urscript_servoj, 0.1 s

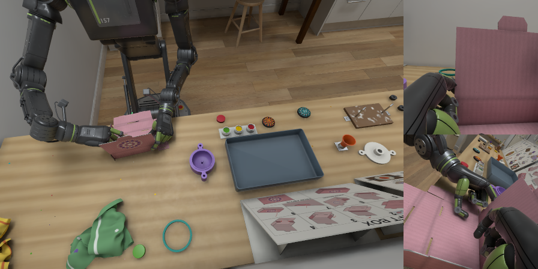R joints 46 28 -44 77 92 -76 -56, 489 -77 52, -11 21 -97, 7 98 20, 35, tips 15 12 112, 15 82 113, 6 44 74, -10 40 66, -21 39 60. L joints -3 8 -20 103 -4 -18 54, 508 58 21, 54 -60 -59, -84 -31 -46, 30, tips 20 -18 114, 15 -80 119, 6 -45 63, -10 -43 56, -22 -42 51. Torso joints 370. Base. Camera 920 207 749, -51 7 -86, 14 99 0
servoj([0.8032, 0.4831, -0.7673, 1.3476, 1.6025, -1.3280, -0.9807]) # right
rq_move(161) # right
set_thumb([0.015, 0.012, 0.112]) # right
set_index([0.015, 0.082, 0.113]) # right
set_middle([0.006, 0.044, 0.074]) # right
set_ring([-0.010, 0.040, 0.066]) # right
set_little([-0.021, 0.039, 0.060]) # right
servoj([-0.0521, 0.1448, -0.3459, 1.7909, -0.0743, -0.3203, 0.9469]) # left
rq_move(175) # left
set_thumb([0.020, -0.018, 0.114]) # left
set_index([0.015, -0.080, 0.119]) # left
set_middle([0.006, -0.045, 0.063]) # left
set_ring([-0.010, -0.043, 0.056]) # left
set_little([-0.022, -0.042, 0.051]) # left
set_torso([0.370])
set_base([0.000, 0.000, 0.0000])

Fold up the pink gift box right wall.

servoj([0.8307, 0.4571, -0.7695, 1.2839, 1.6142, -1.3499, -0.9954]) # right
rq_move(160) # right
set_index([0.014, 0.081, 0.113]) # right
set_middle([0.006, 0.044, 0.075]) # right
servoj([-0.0548, 0.1404, -0.3468, 1.7753, -0.0880, -0.2987, 0.9373]) # left
set_thumb([0.016, -0.017, 0.114]) # left
set_index([0.016, -0.078, 0.119]) # left
set_ring([-0.010, -0.043, 0.057]) # left
set_little([-0.021, -0.042, 0.051]) # left
set_base([0.000, 0.000, -0.0002])
